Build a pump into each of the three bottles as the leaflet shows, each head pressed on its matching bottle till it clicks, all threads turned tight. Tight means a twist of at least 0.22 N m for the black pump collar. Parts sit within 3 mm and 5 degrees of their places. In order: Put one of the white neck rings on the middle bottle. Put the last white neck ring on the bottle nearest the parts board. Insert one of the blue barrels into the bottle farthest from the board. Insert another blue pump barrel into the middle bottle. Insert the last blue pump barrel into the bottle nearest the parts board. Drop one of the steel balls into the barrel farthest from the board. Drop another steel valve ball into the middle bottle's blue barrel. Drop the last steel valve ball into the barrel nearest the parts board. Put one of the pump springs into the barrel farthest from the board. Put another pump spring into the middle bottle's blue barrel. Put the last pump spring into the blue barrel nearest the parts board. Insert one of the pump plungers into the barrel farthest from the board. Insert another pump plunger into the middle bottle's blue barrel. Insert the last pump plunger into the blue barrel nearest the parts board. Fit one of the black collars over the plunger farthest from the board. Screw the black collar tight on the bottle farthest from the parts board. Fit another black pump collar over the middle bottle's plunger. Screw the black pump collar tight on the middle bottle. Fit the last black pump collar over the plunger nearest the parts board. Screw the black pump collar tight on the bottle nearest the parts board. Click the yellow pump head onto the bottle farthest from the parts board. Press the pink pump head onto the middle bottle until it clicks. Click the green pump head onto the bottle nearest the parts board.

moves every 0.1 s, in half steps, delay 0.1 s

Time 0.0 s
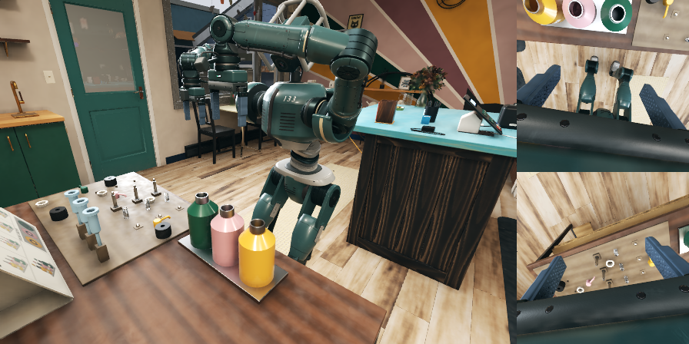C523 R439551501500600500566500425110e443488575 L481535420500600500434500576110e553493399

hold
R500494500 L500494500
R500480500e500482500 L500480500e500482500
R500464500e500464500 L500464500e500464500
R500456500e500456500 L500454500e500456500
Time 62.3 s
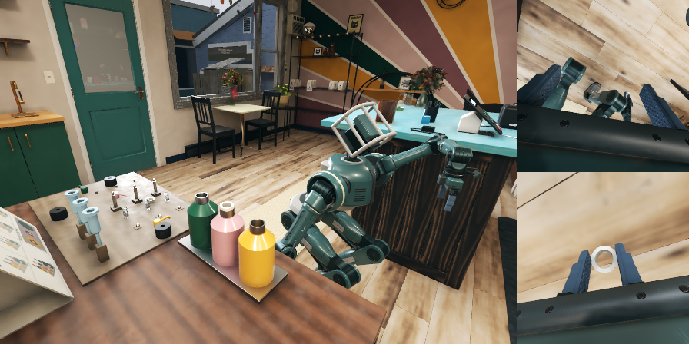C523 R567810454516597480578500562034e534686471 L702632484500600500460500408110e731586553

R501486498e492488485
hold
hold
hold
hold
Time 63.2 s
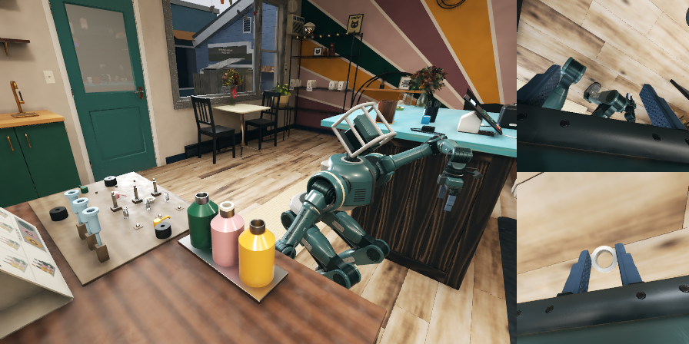C523 R570800450514598483570503571034e531678460 L702632484500600500460500408110e731586553

R528424454506462514500
R530422455508460515500
R530422455508460515500
R531422457506460514500
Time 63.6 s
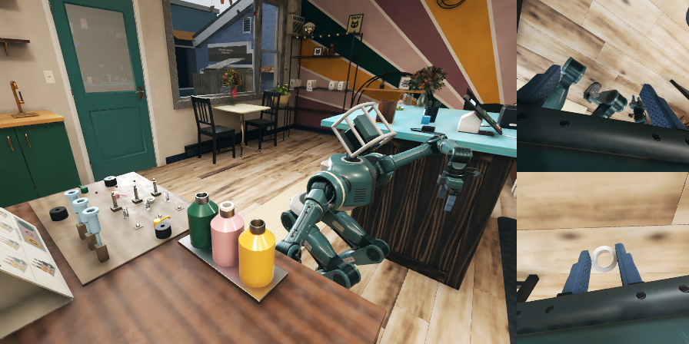C523 R575783440507599490546505589034e533664443 L702632484500600500460500408110e731586553

R533422460506460514500
R533420460506460516500
R535418460506460516500
R536420463506460514500
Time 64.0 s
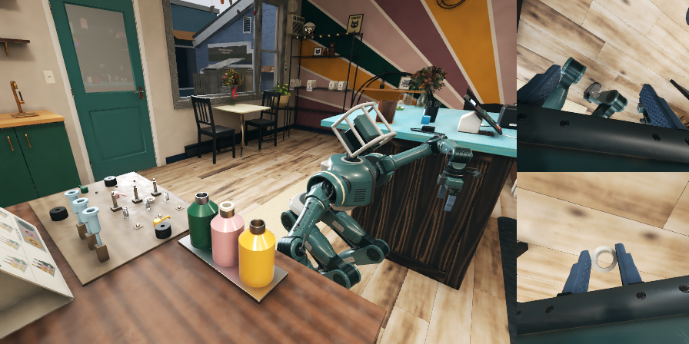C523 R581766431498600495516505598034e534653435 L702632484500600500460500408110e731586553

R535420465506462514500
R537416467506460514500e516470480
R538416470502460515500
R538418471498460514500
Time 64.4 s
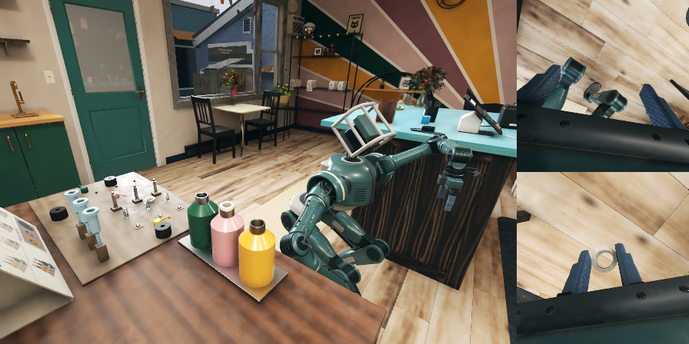C523 R589747423488599497486502599034e536646431 L702632484500600500460500408110e731586553

R537422473492462512500
R537422473488462513500
R538422476486462513500
R540420478486460513500
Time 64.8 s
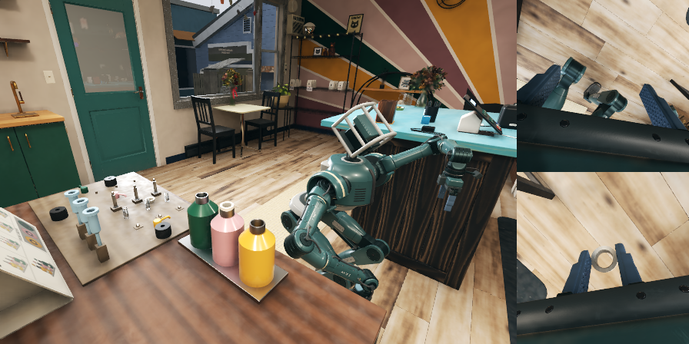C523 R597730417481597485458505590034e539642428 L702632484500600500460500408110e731586553

R539420480486462511500
R541420483486462511500e525480485
R542420485486462513500e530476482
R541418487486462513500
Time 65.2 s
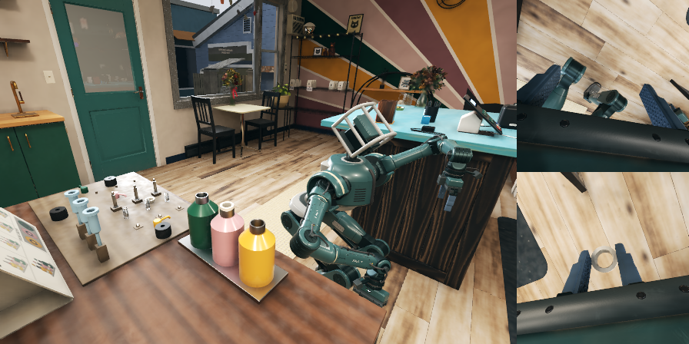C523 R605712413479593469433510573034e543638425 L702632484500600500460500408110e731586553

R543420490486462511500
R545420490486460511500
R546418493486460511500
R544418492486462513500
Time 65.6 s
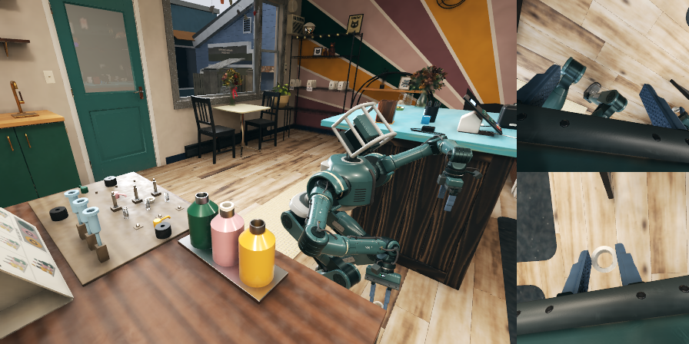C523 R614694411483587454414510550034e549633421 L702632484500600500460500408110e731586553

R544420492486462513500
R546420493486462511500
R545420495486462511500e526462491
R543424494486464511500e523460494
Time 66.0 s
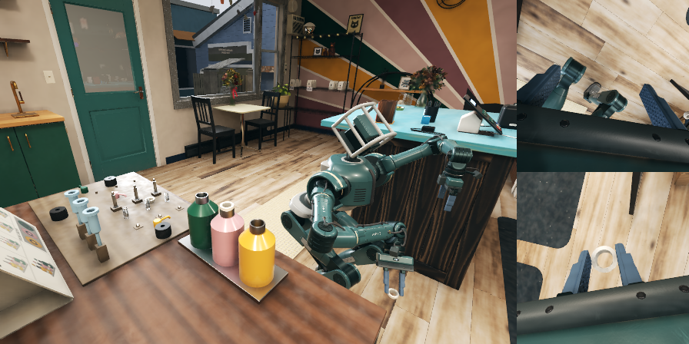C523 R624676409491580441403505522034e556627419 L702632484500600500460500408110e731586553

R535438496490470507500
R524456497494480507500
R513476498497490503500
hold
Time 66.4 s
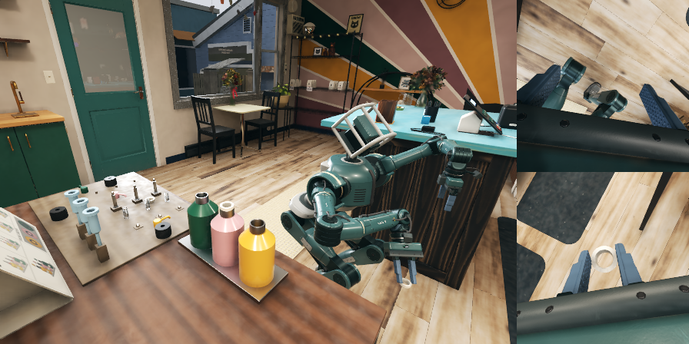C523 R630664408498575434400500503034e560621418 L702632484500600500460500408110e731586553

hold
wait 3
R498500499
hold
hold
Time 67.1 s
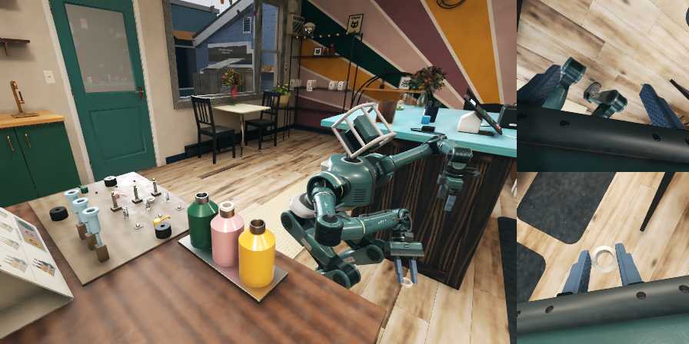C523 R630664408498575434400500502034e560620418 L702632484500600500460500408110e731586553

hold
Re500498500 L500498500e502496501
R500494500 L500494500e502492501
R500488500e500488500 L500488500e500486500
R500482500e500482500 L500482500e500480500
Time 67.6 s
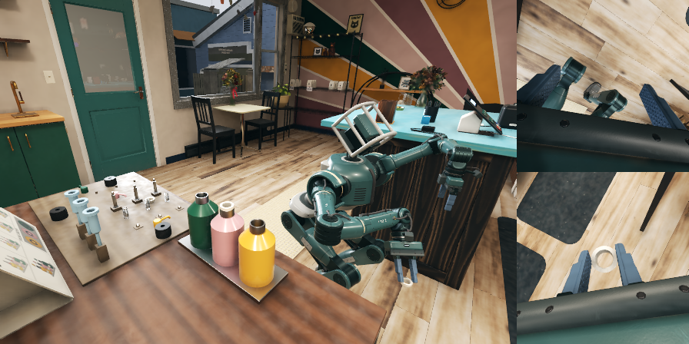C523 R630663408498575434400500502034e560620418 L702631484500600500460500408110e731585553

R500474500e500474500 L500474500e500474500
R500468500e500466500 L500468500e500468500
R500462500e500462500 L500462500e500462500
R500456500e500458500 L500456500e500458500
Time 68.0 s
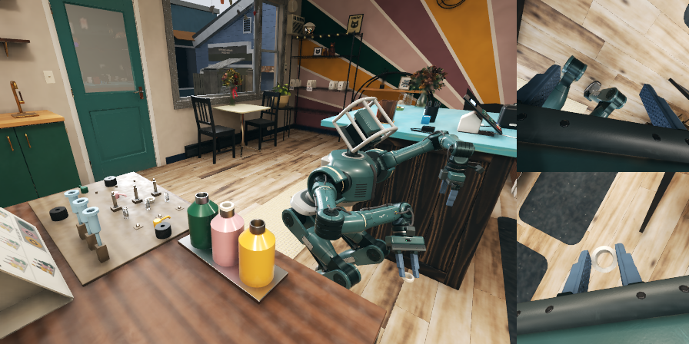C523 R630657408498575434400500502034e560614418 L702625484500600500460500408110e731580553

R500452500e498456499 L500450500e498456499
R500450500e498456499 L500448500e498456499
R500452500e500456500 L500452500e498456499
R500458500e500458500 L500460500e500458500
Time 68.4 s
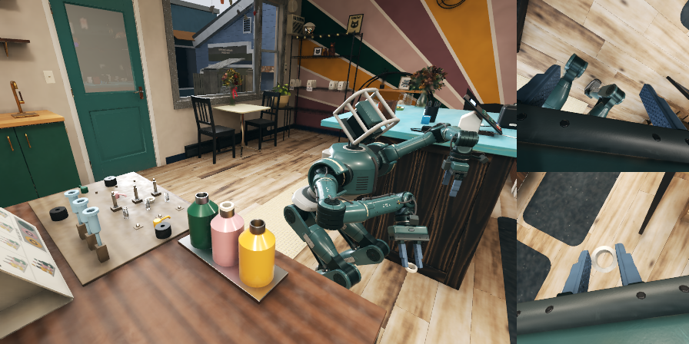C523 R630646408498575434400500502034e560605418 L702614484500600500460500408110e730571553

R500460500e500460500 L500462500e500460500
R500460500e500460500 L500460500e500460500
R500460500e500460500 L500458500e500460500
R500460500e500460500 L500460500e500460500
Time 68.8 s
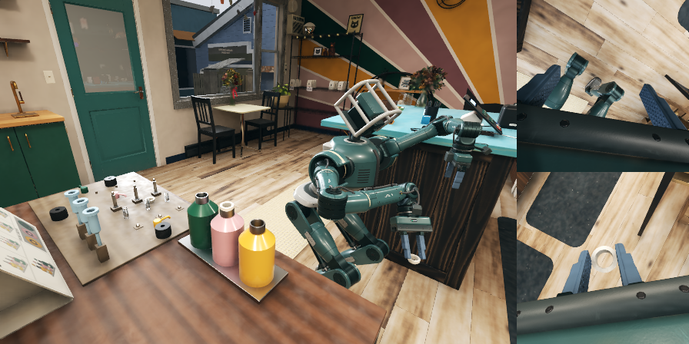C523 R630638408498575434400500502034e560596418 L702605484500600500460500408110e730562553

R500462500e500460500 L500464500e500462500
R500464500e500462500 L500464500e500462500
R500462500e500462500 L500462500e500462500
R500462500e500462500 L500462500e500462500
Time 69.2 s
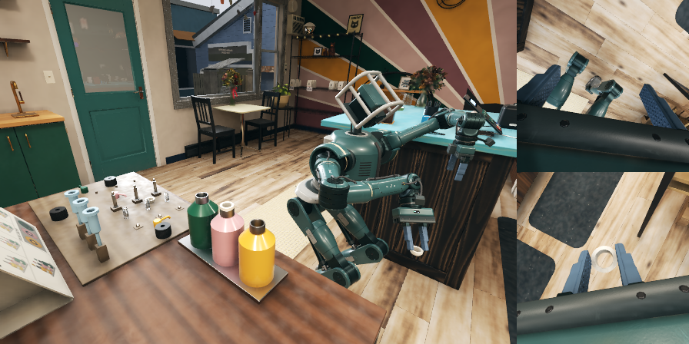C523 R630629408498575434400500502034e560587418 L702597484500600500460500408110e730553553

R500462500e500462500 L500462500e500462500
R500462500e500462500 L500462500e500462500
R500460500e500462500 L500462500e500462500
R500460500e500462500 L500460500e500462500
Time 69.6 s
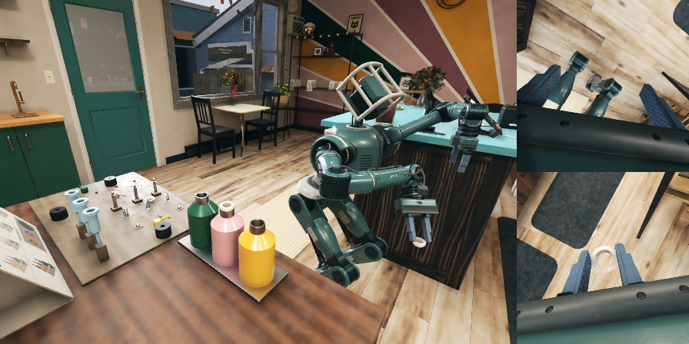C523 R630621408498575434400500502034e560579418 L702589484500600500460500408110e730545553

R500464500e500462500 L500464500e500462500
R500464500e500462500 L500464500e500462500
R500462500e500462500 L500462500e500462500
R500460500e500462500 L500460500e500462500
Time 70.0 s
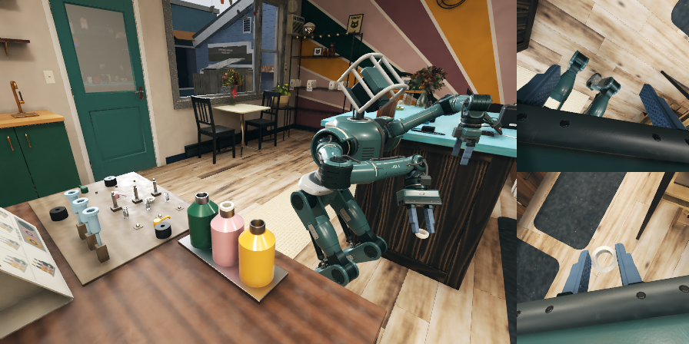C523 R630613408498575434400500503034e560571418 L702581484500600500460500408110e730537553

R500464500e500464500 L500464500e500462500
R500464500e500462500 L500464500e500462500
R500462500e500462500 L500462500e500462500
R500462500e500462500 L500462500e500462500
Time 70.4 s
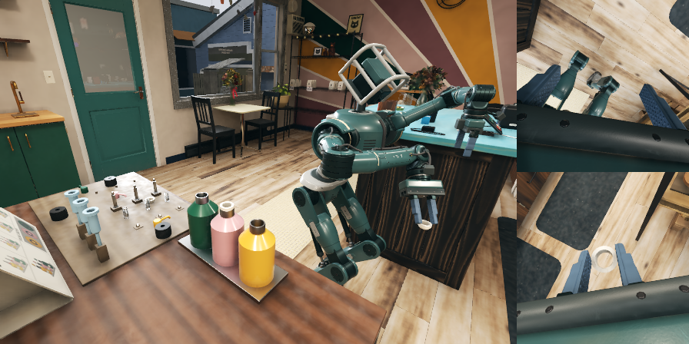C523 R630604408498575434400500503034e560563418 L702572484500600500460500408110e730528553

R500462500e500462500 L500462500e500462500
R500462500e500462500 L500462500e500462500
R500462500e500462500 L500462500e500462500
R500460500e500462500 L500460500e500462500
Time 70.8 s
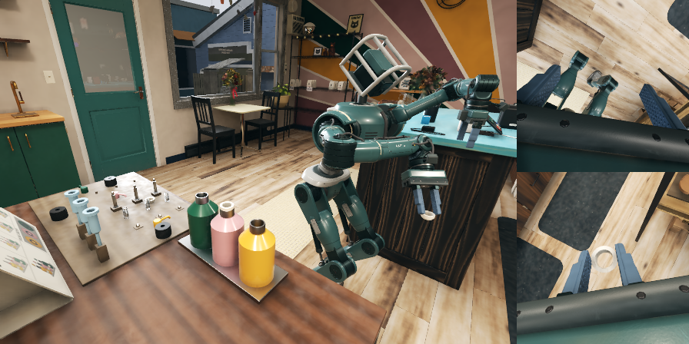C523 R630596408498575434400500502034e560554418 L702564484500600500460500408110e730520553

R500462500e500462500 L500462500e500462500
R500464500e500462500 L500464500e501464498
R500464500e500462500 L500464500e500462500
R500462500e500462500 L500462500e500462500
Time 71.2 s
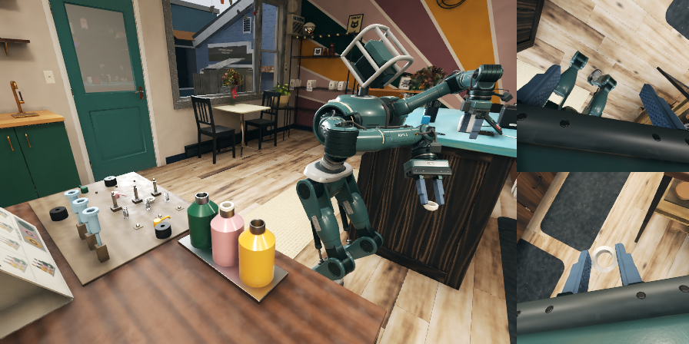C523 R630588408498575434400500503034e560546418 L702556484500600500460500408110e730512553

R500462500e500462500 L500462500e500462500
R500462500e500462500 L500462500e500462500
R500462500e500462500 L500462500e500462500
R500462500e500462500 L500462500e500462500
